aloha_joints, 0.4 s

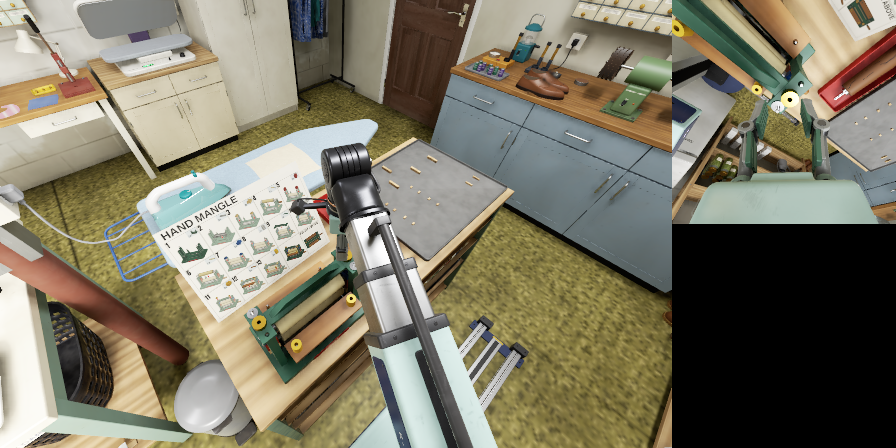R joints -68 110 60 60 0 -111 -68, 254 503 257, -1 0 -100, 70 72 -1, 43. Torso joints 642. Base. Head 50 50. Camera 5 229 778, 41 49 -77, 77 -64 0
[-1.185, 1.927, 0.060, 0.060, 0.005, -1.932, -1.187, 0.45, 0.642, 0.000, 0.000, 0.000, 0.874, 0.874]

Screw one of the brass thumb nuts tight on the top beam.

[-1.167, 1.900, 0.060, 0.060, -0.006, -1.900, -1.034, 0.45, 0.642, 0.000, 0.000, 0.000, 0.874, 0.874]
